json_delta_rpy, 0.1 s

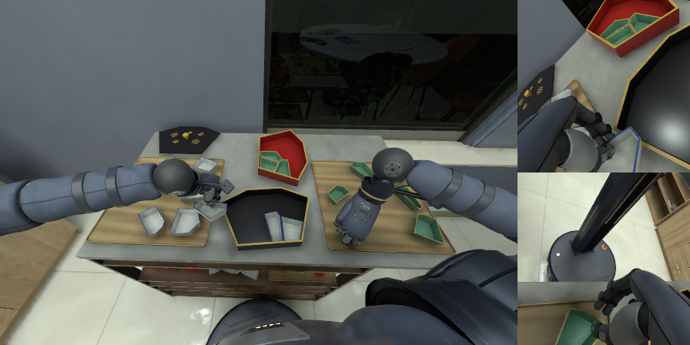R 263 -328 871, 14 -18 -97, -60 77 -23, 14, tips 15 32 124, 24 61 125, 6 61 125, -10 40 66, -21 40 59. L 459 31 879, -13 6 -99, -89 43 14, 0, tips 15 -39 124, 24 -52 125, 7 -53 125, -10 -43 56, -22 -42 51. Base. Head -16 49. Camera 125 -21 1370, 63 -18 -75, -27 -96 0

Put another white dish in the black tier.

{"left": {"position": {"x": -1.8, "y": -10.4, "z": 0.2}, "rotation": {"roll": 0.1, "pitch": 0.0, "yaw": -4.3}}}
